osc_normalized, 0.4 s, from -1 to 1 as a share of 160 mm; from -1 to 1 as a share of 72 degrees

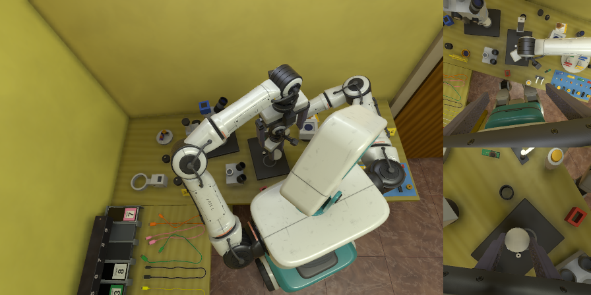R 405 -93 90, -1 -1 -100, -37 93 0, 53. L 302 -42 483, 0 0 -100, 0 -100 0, 128. Base. Camera -57 198 1240, 47 -5 -88, -39 -91 -16

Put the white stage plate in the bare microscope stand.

[0.030, 0.166, -0.173, 0.005, -0.005, 0.045, 0.32, 0.000, 0.000, 0.000, 0.000, 0.000, 0.000, -1.00, 0.000, 0.000, 0.000]
